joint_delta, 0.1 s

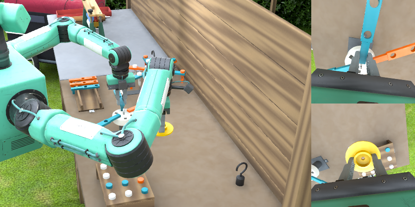R joints 132 76 -114 121 -74 99 -106, 439 -394 258, 1 0 -100, -50 -87 -1, 42. L joints 96 19 -93 102 95 -87 153, 519 -10 148, 0 0 -100, 94 -35 0, 17. Torso joints 592. Base. Camera -304 -1392 1038, 51 71 -49, 81 -58 1

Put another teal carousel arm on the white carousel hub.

R500500500500500500500490 L486500491502484510503483 B500500500
